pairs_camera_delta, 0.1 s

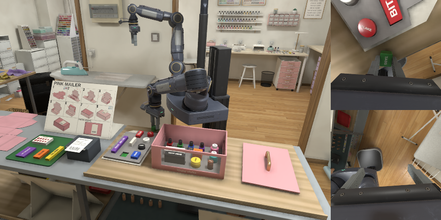R -224 -483 1669, 0 92 40, -27 -38 88, 110. L -58 92 1332, 0 92 40, -67 -30 68, 29. Base. Camera 655, 0 -92 -40

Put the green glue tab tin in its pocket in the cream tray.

R: position x=+0 y=+0 z=+0 | L: position x=-8 y=-17 z=-23 rotation rx=+0.0 ry=-1.8 rz=-0.8 grip=-28 | base forward=+0 left=+0 turn_left=+0.0
